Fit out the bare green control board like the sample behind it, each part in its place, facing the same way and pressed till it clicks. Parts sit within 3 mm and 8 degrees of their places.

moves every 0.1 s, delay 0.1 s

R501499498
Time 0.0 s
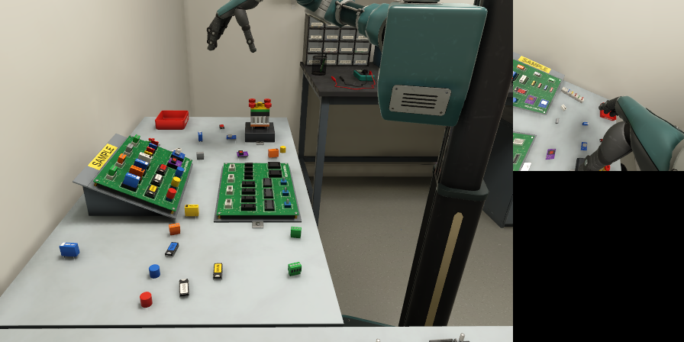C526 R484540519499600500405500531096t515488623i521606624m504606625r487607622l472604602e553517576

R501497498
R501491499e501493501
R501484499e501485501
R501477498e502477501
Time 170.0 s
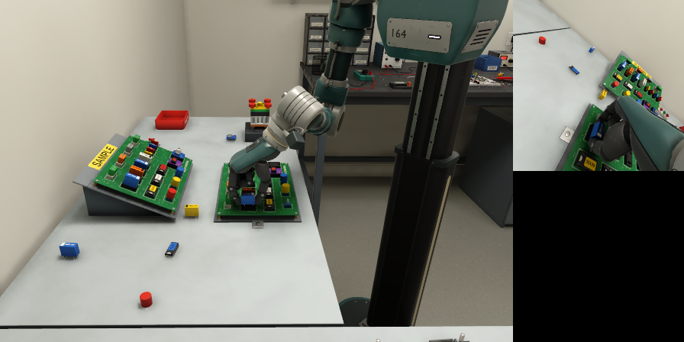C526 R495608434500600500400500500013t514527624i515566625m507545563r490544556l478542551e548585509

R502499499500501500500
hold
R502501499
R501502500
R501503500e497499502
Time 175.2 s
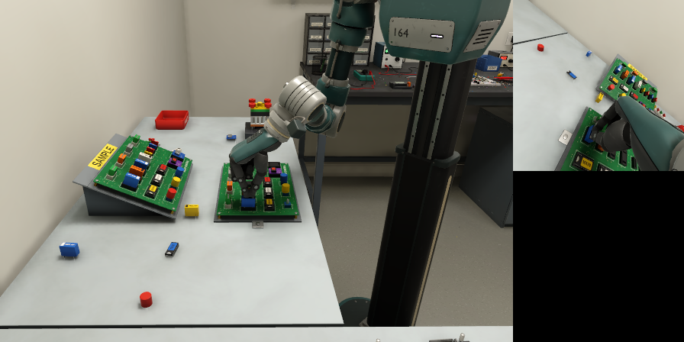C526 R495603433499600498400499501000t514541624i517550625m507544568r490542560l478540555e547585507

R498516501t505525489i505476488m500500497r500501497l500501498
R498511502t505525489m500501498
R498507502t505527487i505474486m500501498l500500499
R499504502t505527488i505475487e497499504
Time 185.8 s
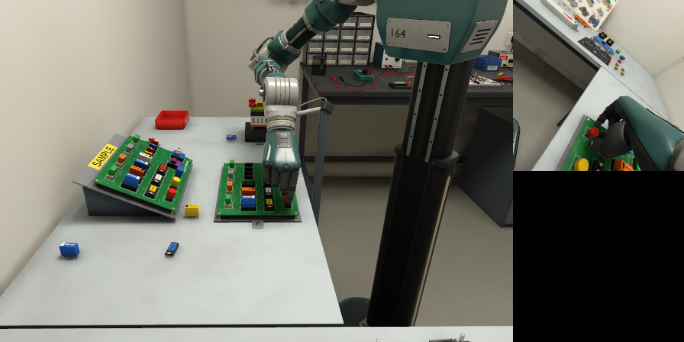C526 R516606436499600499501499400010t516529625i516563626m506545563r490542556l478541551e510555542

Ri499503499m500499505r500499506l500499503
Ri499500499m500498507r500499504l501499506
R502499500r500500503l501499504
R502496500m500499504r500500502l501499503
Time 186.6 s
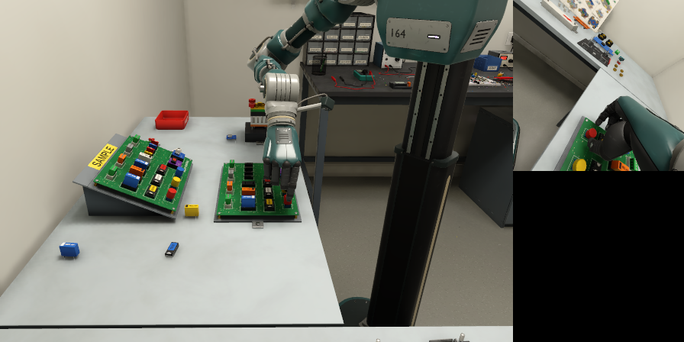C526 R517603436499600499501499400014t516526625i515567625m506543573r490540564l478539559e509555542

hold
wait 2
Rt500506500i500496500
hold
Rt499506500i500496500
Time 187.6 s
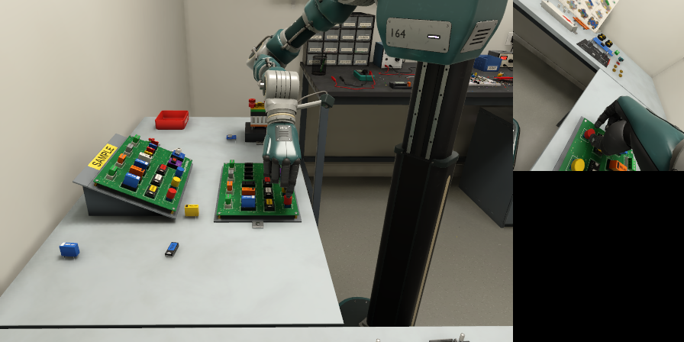C526 R517602436499600499501499400002t515535625i516561625m506543574r490540566l478539559e509554542

Rt500506499i500495500
Ri501495500
Rt500503500i501495500
R502501499i501496499
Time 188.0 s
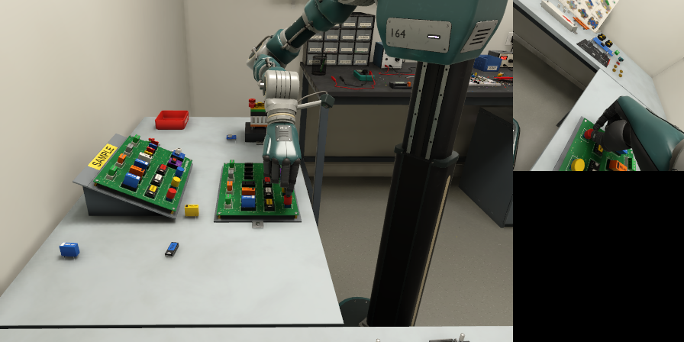C526 R517602436499600499501499400000t515542624i516555626m506543574r490540566l478539559e509554542

R502504499t501512496i502487495m500500498r500500499l500500499
R502506499t501515495i502485494m500500497r500500497l501500497
R501508499t501505498i501495498m500500497l501501497
R501509500t501504499i501496499m500500497r500500497l501501497
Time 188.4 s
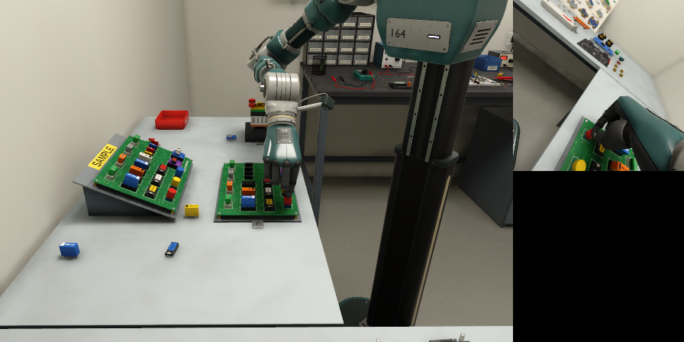C526 R517604436499600499501499400000t514543624i516552625m506543572r490540564l479539558e509555542

R501512500t501508497i501492497m500500497r500501497
R501515500t502518492i503482492m500500497l500500498
R501517500t504527486i506473485m500500497r500501498l500500498
R500518500t505526487i506474486m500500497r500501497l500500498
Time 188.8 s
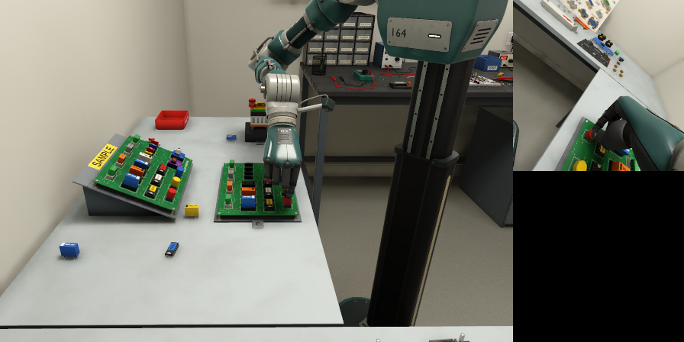C526 R517604436499600498501498400000t514543624i517553625m506543568r490541561l479540555e510555542

Rt504523489i504477488m500500497l500501498
R499515499t505518493i504482492m500501498
R499510499t504512496i503487495r499501499
R499506499t503507498i501493497m500500501r500500501l500500501
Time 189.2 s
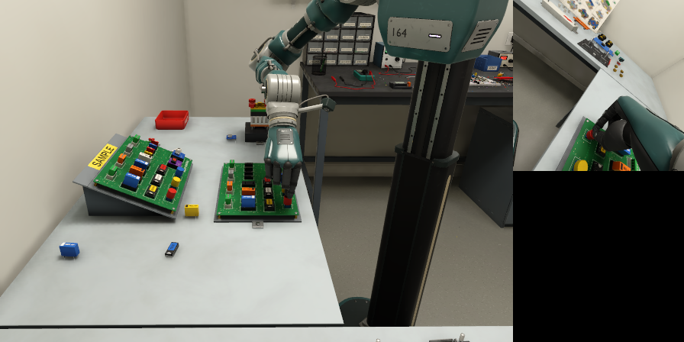C526 R517604436499600498501499400000t513544623i517552625m506544565r490541558l479541553e510556542

R500503499t502506498i501493497m500500503r500500502l500499502
R501502500t502509498i500491497m500500503r500500503
R501502500t502510497i501490497m500500502r500500502
Rt502511496i502488496
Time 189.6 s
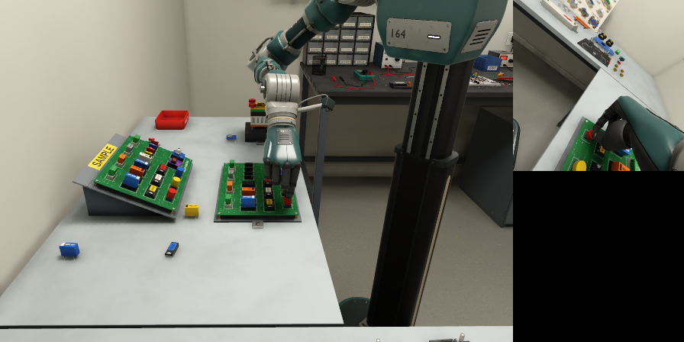C526 R517604436499600499501499400000t514543624i516553625m506544567r490542560l478540554e509555541

Rt502512496i502487495
R501502500t503513495i503486494
R500499500t502510496i502490496
R499494500t502495499i500504499m500500503r500500502l501500502
R494488497500503500500t501479500i498518500m500500505r500499505l500500502
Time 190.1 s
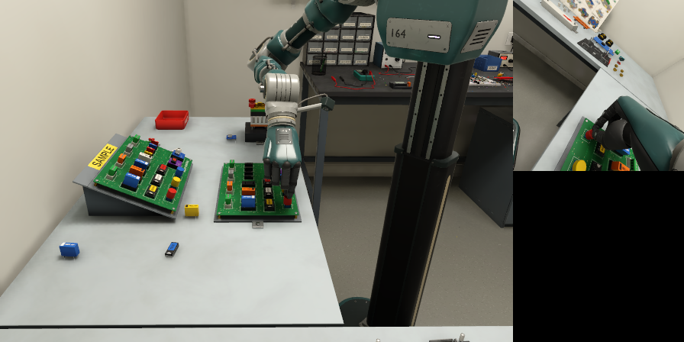C526 R517604436499600499501499400000t514543624i517553625m506544568r490541561l478540555e509555542

R485485493500508498500t501475500i498523500m500500506
R471487489500514496500i498518501m500499503r500499503l500500502
R459493485500519495500t500491500m500500502
R451497482499523495500t500498500l500500502
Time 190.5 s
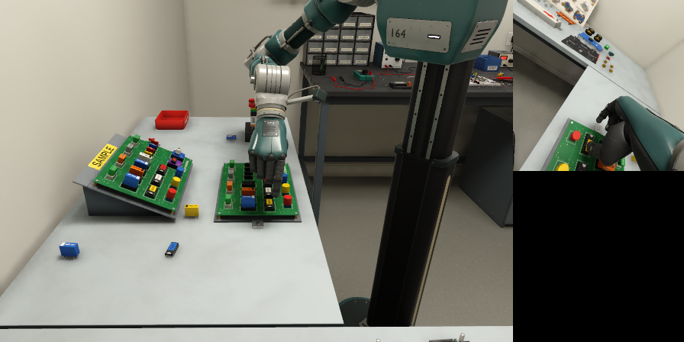C526 R508598433503600499487500401025t515519624i515575626m507543574r490540566l478540557e507555540

R448499480498524494500
R447500480497525494500i500499500
R447500481497525495500l501499501
R448500481497525495500
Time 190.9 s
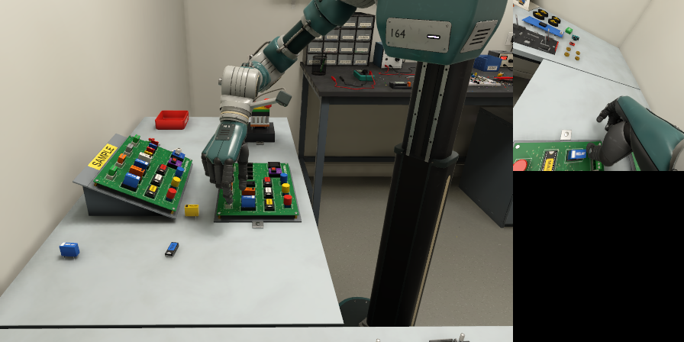C526 R486598425511599494454500411026t515518624i515576626m507544575r490540566l478540559e506559532

R448499481497525496500
R448500481496525496500
R448500482495525497500
R448500482495525497500
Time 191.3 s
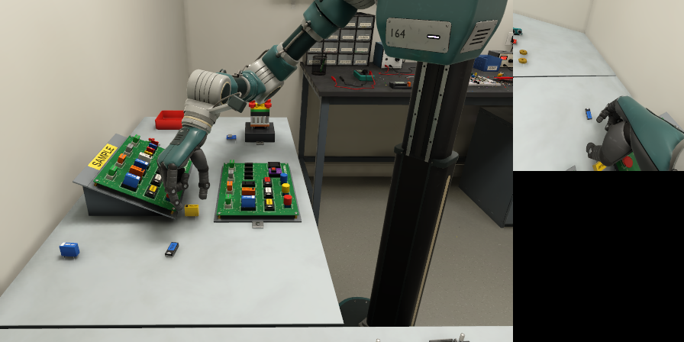C526 R464598417515598484426500433026t515518624i515575626m507544575r490540566l479539559e505564520

R448499482495525497500
R448499481494525498500
R449500481494525499500
R449500481494525499500
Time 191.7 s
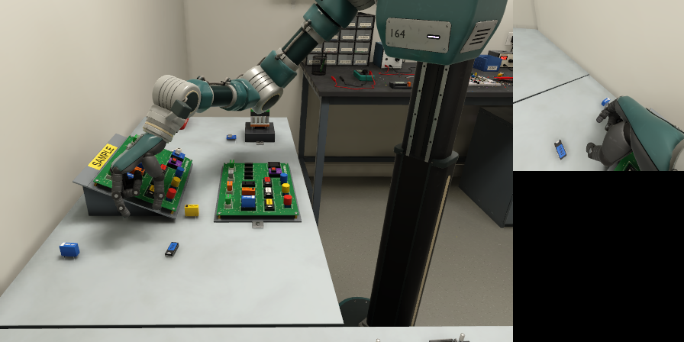C526 R442598409512595471407500462026t515518624i515575626m507544575r490540566l479539559e503566505

R449501481494525500500e491490456
R452505482494523500500
R458512484495521501500
R469516488496516501500
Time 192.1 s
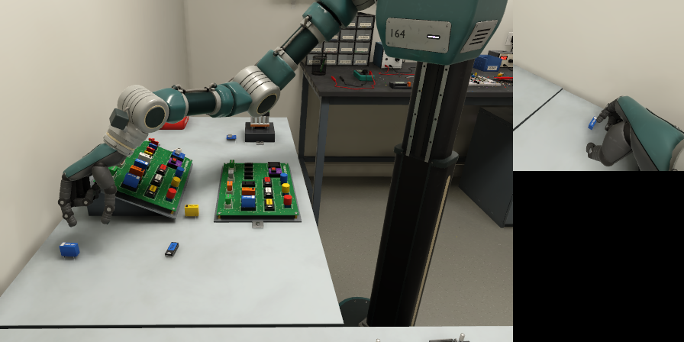C526 R421600401503592461400501495026t515518624i515575626m507544575r490540566l479539559e500563487

R482515493498510502500t500500501
R492510498499505502500
R499505500500502501500
hold
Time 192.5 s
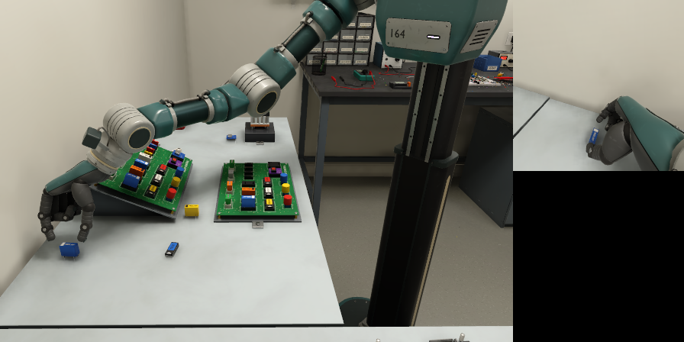C526 R413605399496591458400500508026t515518625i515575626m507544575r490540566l479539559e500559477

hold
R501503500
R501507500
R502510500
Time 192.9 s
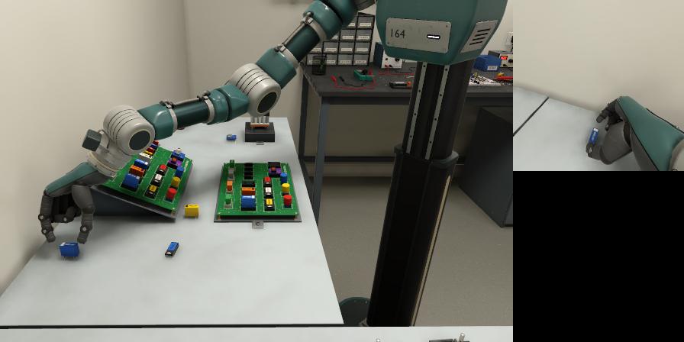C526 R413607399496591458400500508026t515518625i515575626m507544575r490540566l479539559e500559476

R502509500
R502507500
R501505501
hold
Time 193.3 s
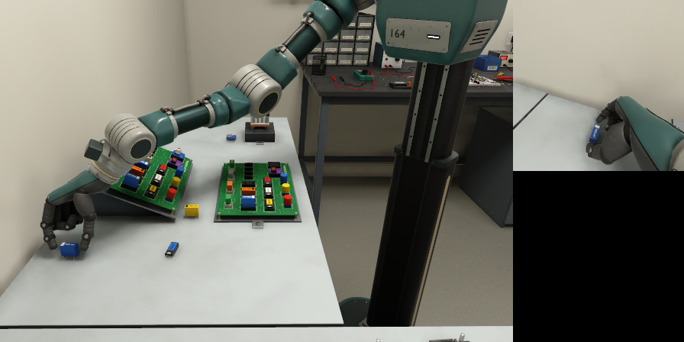C526 R413610399496591458400500508026t515518625i515575626m507544575r490540566l479539559e500560475

R501500500
R502499500500501500500
R502499500
hold
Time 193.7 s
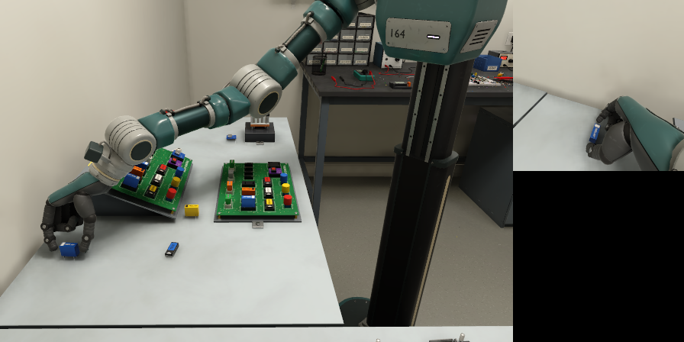C526 R413611399496591458400500508026t515518625i515575626m507544575r490540566l479539559e501559475

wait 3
R502498500
hold
hold
R502499501
hold
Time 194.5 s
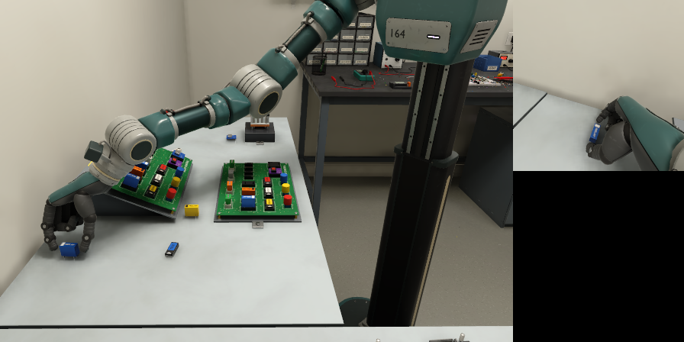C526 R413611399496591458400500508026t515518625i515575626m507544575r490540566l479539559e501560475

Rt500506500i500493500
hold
Rt500506499i500492499
Rt500505499i500492499
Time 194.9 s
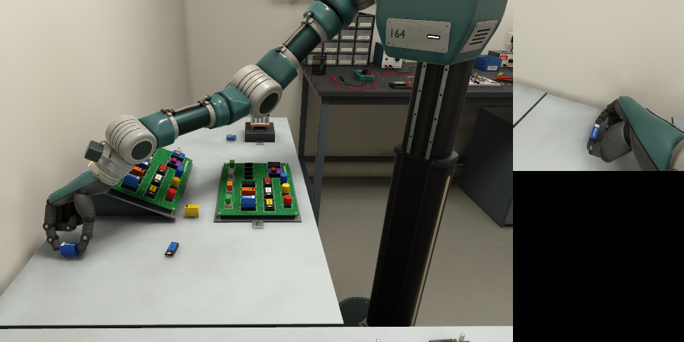C526 R413611399496591458400500508018t515523625i515569626m507544575r490540566l479539559e501560475

Rt500504500
Rt500502500i500497500
Rt501508498i501493498m500500498r500500498l500500499
Rt501513496i502488496m500500497r500500497l500500497
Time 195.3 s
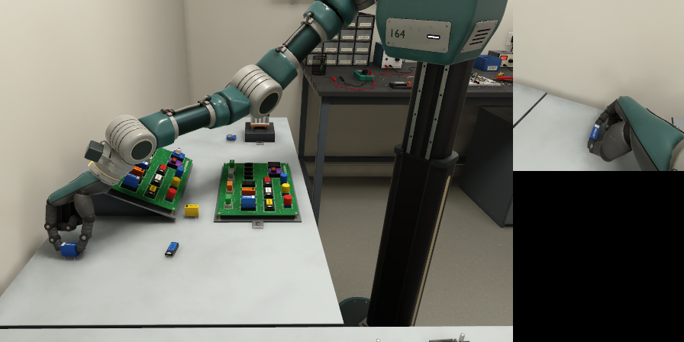C526 R413611399496591458400500508015t515525625i515566626m507544574r490540566l479539559e501560475

R501496500t501514496i502487495m500500497r500500497l501500497
R502490500t501515497i502486496m500500497r500500497l501501497
R503482501500498501500m500500497r500500497
R505476503500495500500m500500497r500500497l500500498
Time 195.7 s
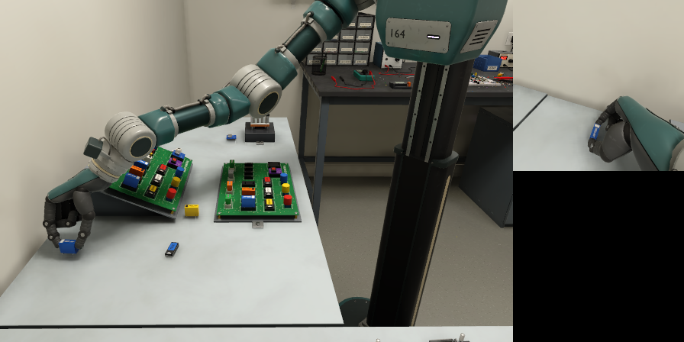C526 R413608399496591458400500508013t515526624i515565625m507544570r490540562l479540556e501560476

R510472507500489500500m500500497r500500497l500500498
R517471512500480500500
R525477516500472500500t501514496i502485496m500500497r500501498l500501498
R529485519500466500500
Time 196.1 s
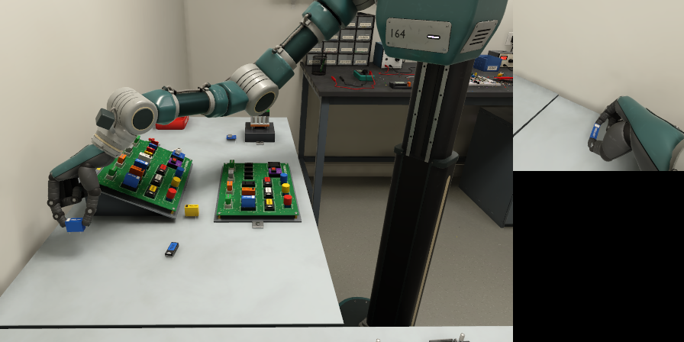C526 R418598402504591459401499488013t515527624i515565625m507544567r491540559l479540553e499561484

R532493520500463500500m500500497r499501498l500501498
R532496520499462499500
R532498520499462499500
R532499520499462500500m500501499r500502499l500501499
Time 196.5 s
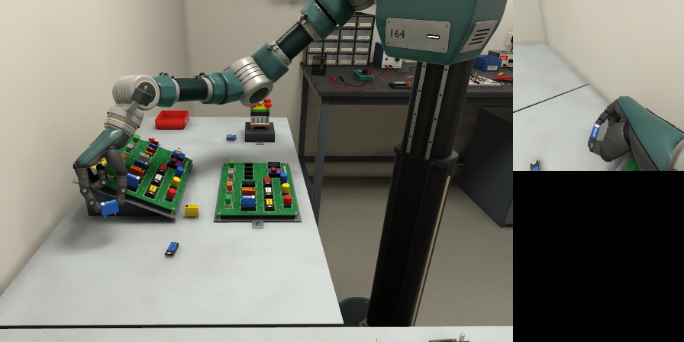C526 R431595411524591466419500441013t515526624i515565625m507544564r490541557l478541551e497560500

R533500520500462500500
R533499519500462499500
R532499519500462499500
R533499519500462499500
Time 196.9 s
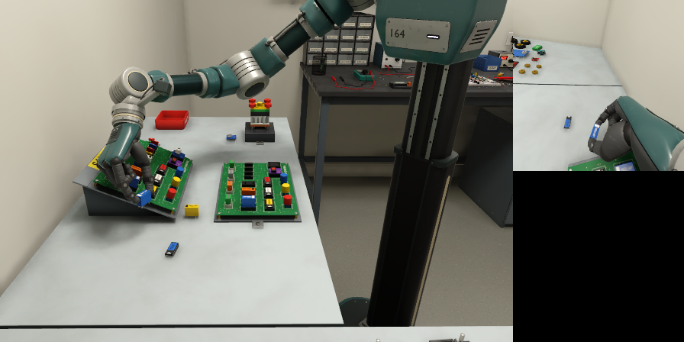C526 R445595419538591483460500408013t515526624i515565625m507545563r490543556l478542551e495557506

R534500519500462499500
R534499519500462500500
R534499519500462500500
R535499519500462499500
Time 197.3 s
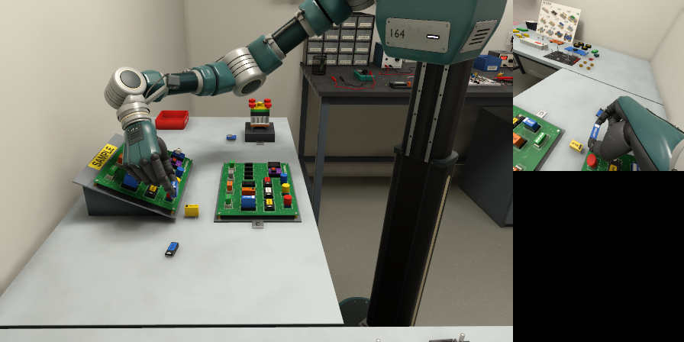C526 R458595428541591505512500401013t515526624i515565625m507545563r490543556l478542551e493555505

R535499519500462499500
R535500519500462499500
R535499519500462500500e494493497
R536499519501462500500e490486502
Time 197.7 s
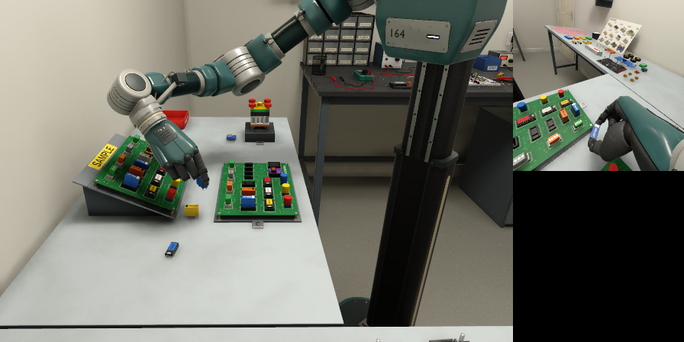C526 R472595436533591525561500421013t515526624i515565625m507545563r490543556l478542551e492554503

R536499520501462500500e487481504
R536500520501463500500e487480504
R535501520500464500500e487480503
R534503519500465499500e488480500
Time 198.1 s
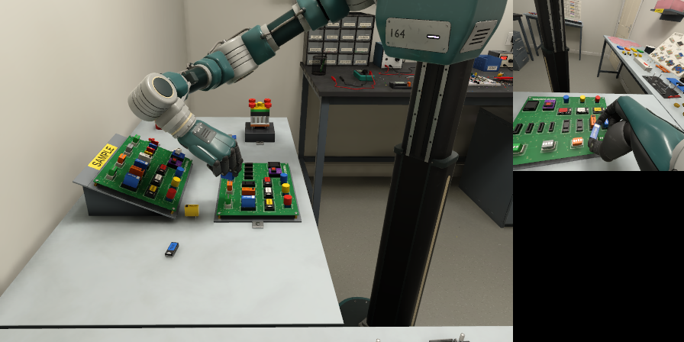C526 R485595445515591538593501462013t515526624i515565625m507545563r490543556l478542551e487547505

R529508516501471499500e490483497
R520515512501480500500e494490495
R512519507500488500500e498497495
R506518503e501502495
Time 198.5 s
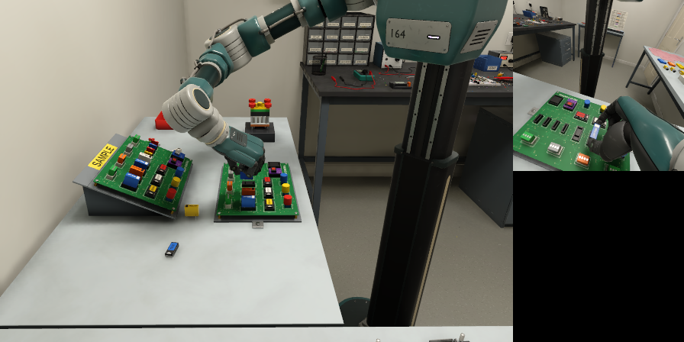C526 R495600451500591542600501498013t515526624i515565625m507545563r490543556l478542551e483541505

R503512500
R501506500
R501501500
hold
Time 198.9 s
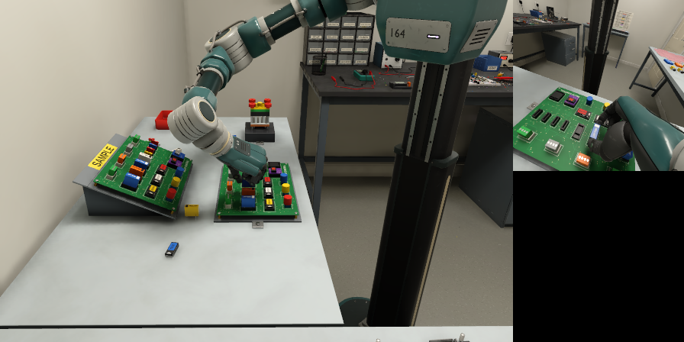C526 R495604451500591542600500501013t515526624i515565625m507545563r490543556l478542551e484542504

hold
R502500499
R502502498500501500500
R502503498
R502503499
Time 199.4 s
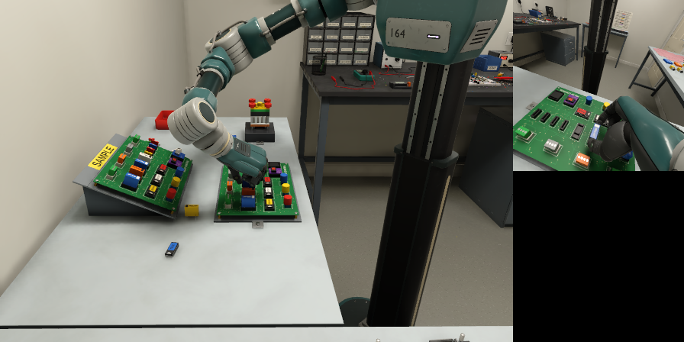C526 R495605451500591542600500500013t515526624i515565625m507545563r490543556l478542551e484542503

R502502500
R501502501
hold
hold
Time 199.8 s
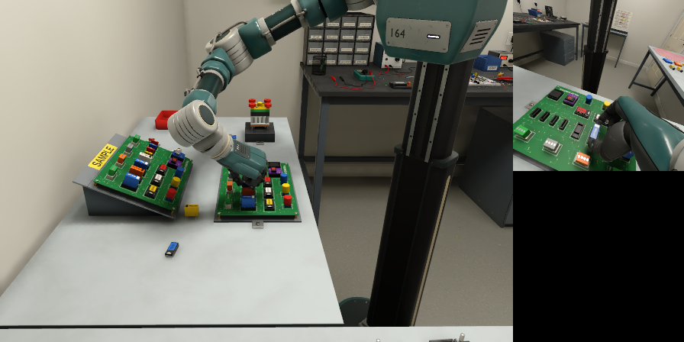C526 R495606451500591542600500500013t515526624i515565625m507545563r490543556l478542551e484542503

hold
Rt500507498i501493498
Rt500499500i500499500
Ri500501500
Rt500499500i500502500
Rt500499500i500502500
Rt500498500i500502500
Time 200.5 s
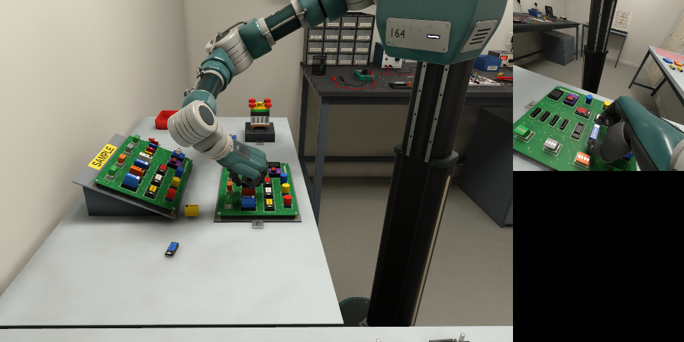C526 R495606451500591542600500500017t515524624i515567626m507545563r490543556l478542551e484542503

Rt500496500i500505500m500499504r500500503l500499503
Rt500498500m500499506r500499504
Rm499500506r500498507l501498506
Rm499500506l500499503
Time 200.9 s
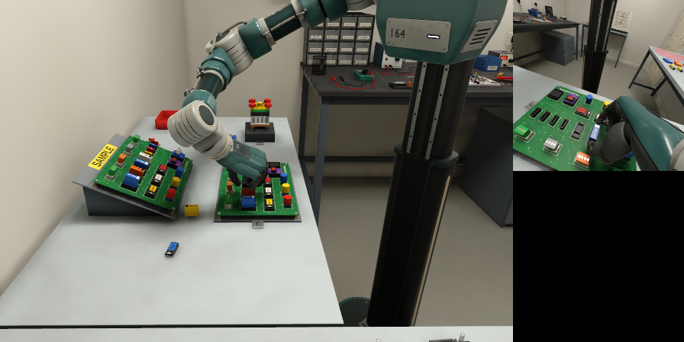C526 R495606451500591542600500500021t515521624i515572626m507544567r490542559l478541553e484542503

R502498500m500499505r500501503l501498503
R502494500r500500502l501499503
R501490500m500500502r500500502
R501488500
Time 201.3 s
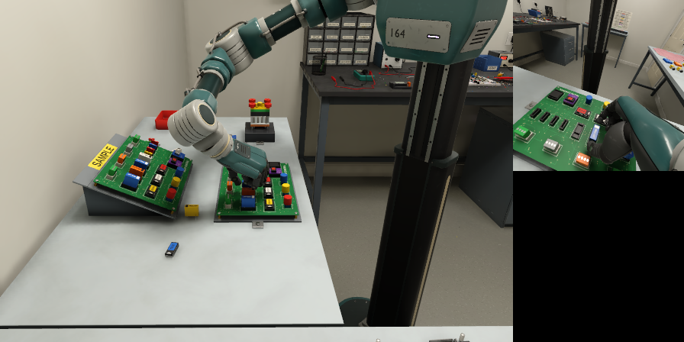C526 R495605451500591542600500500021t515521624i515573626m507543573r490541564l479539558e484542503

R501490500497500501500r500499501l500500501
R501493501491500501500
R501497503487500500500
R502499503485500499500
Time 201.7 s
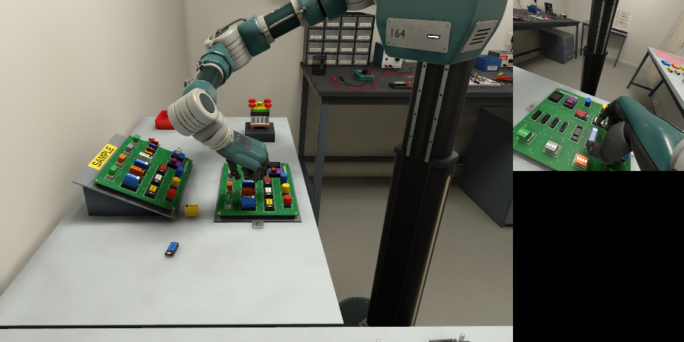C526 R495601451499593537600501500022t515521624i515573626m506543574r490540566l479539559e484540507

R502499502488500500500
hold
R501499499498500500500
R501500499
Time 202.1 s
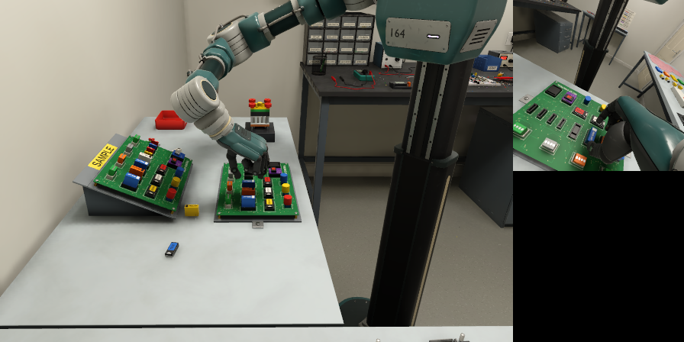C526 R495601451499598521600501500022t515521624i515573626m506543574r490540566l479539559e484539514

hold
Rt500505500i500494500
hold
Rt500505500i500493500
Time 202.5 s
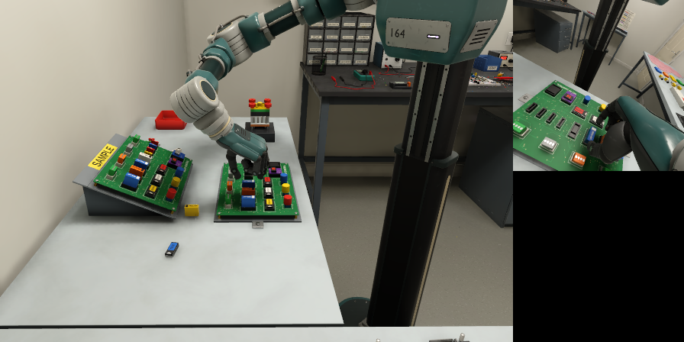C526 R495601451500598521600500500020t515523624i515572626m506543574r490540566l479539559e484539514

Rt500504500i500493500
Rt500504500i500493500
Rt500504500i501493500
Rt500504500i501493500
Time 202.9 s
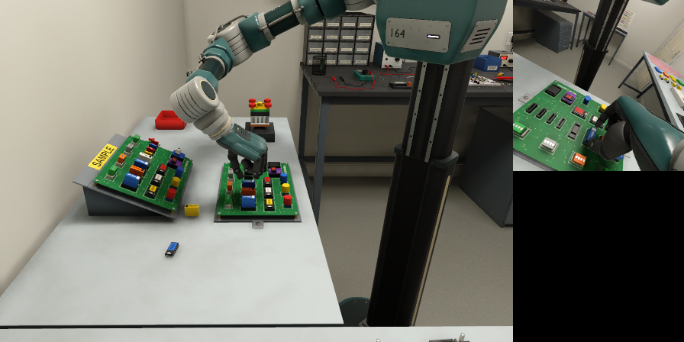C526 R495601451500598521600500500009t515529624i515563626m506543574r490540566l479539559e484539514

Rt500504500i501493500
Rt500504500i501493499
Rt500505500i501494499
Rt500505500
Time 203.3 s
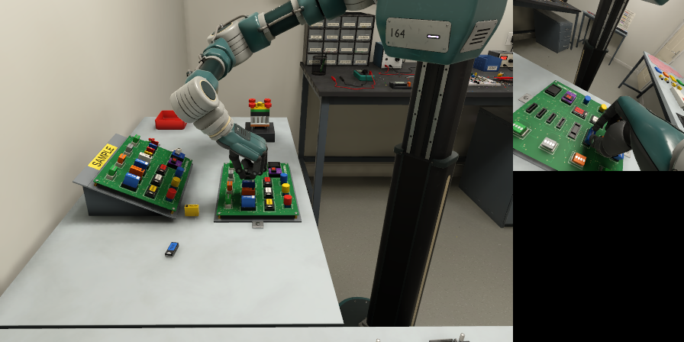C526 R495601451500598521600500500000t515534624i516554626m506543574r490540566l479539559e484539514

Rt500505500
R502502500t500505500
R502505501t500505500
R502508501t500505498i500495498
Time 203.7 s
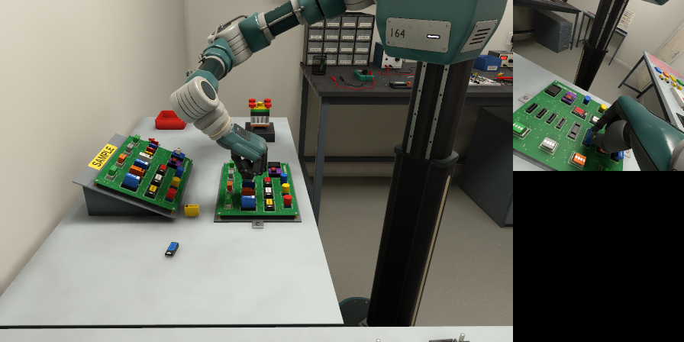C526 R495601451500598521600500500000t515539625i517551626m506543574r490540566l479539559e484539514

R501508501t501506498i501493498m500500497r500500497l500500498
R502510501t502514495i503485495
R502513502t503524490i505476489m500500497r500500497l501500497
R502516502t503528487i504472485m500500497r500500497
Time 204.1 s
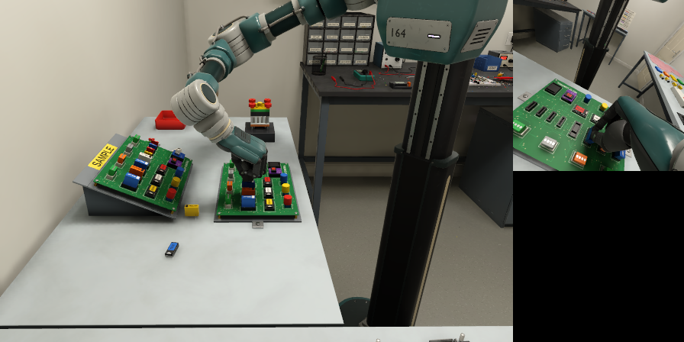C526 R495603451499598521600501500000t515541624i518550625m506544572r490540564l479539558e485540514

R503518503t503527487m500500497r500500497l501501497
R504518502m500500497r500500497
Rm500500497r500500497l500501498
R503516502m500500497l500500498
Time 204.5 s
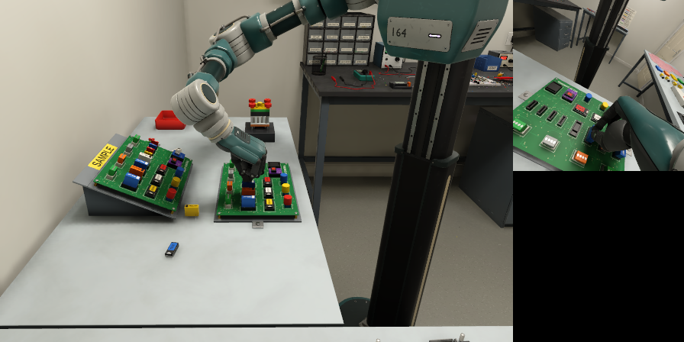C526 R495603451499598520600502500000t515542624i517550625m506544568r490540560l479539555e485540514

R503511502m500500497r500501498l500501498
R503507501m500500497
R504504500m500501498l500501499
R504503500r499501499l500501499
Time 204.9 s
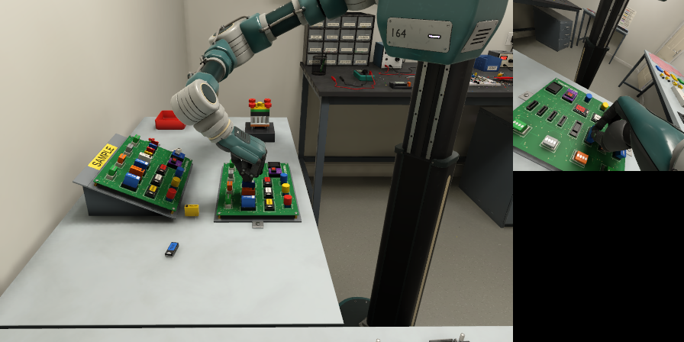C526 R495603451499598520600501500000t515542624i517550625m506544564r491541558l479541552e485540514

Rm500501499
Rr499501499l500501499
Rr500501499
Rr500502499
R503501499
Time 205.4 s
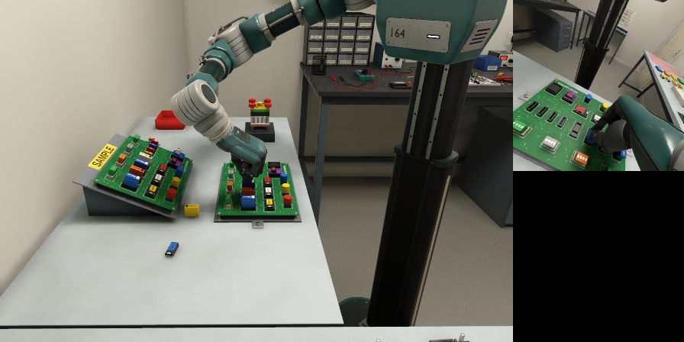C526 R495603451499598521600501500000t515542624i517550625m506545562r490542556l478542551e485540514

R503497499
R503492500t503519492i504480491m500501498r500501498l500501499
R502488500t503510496i502490496m500501497l500501498
R501490501t502501499i501498499m500501498
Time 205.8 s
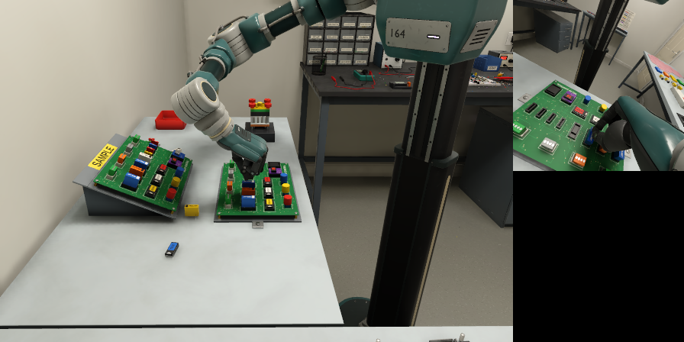C526 R496601451500598521600500500000t513542624i517550625m506546561r490544555l478543550e485540514

R501495500i501498499m500499503r500499502l501499502
Ri500498499m500498505r500498504l501498504
Rm500498505r500498504l501498504
Rm500499504r500499503
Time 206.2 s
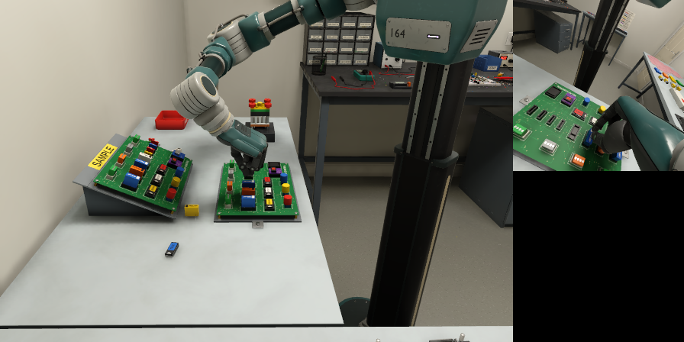C526 R495599451500598521600500500000t514540623i518551625m506544564r490542557l478541552e484539515

Rr500500502l500499502
Rm500500502
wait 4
Rr500500501
Re506511501
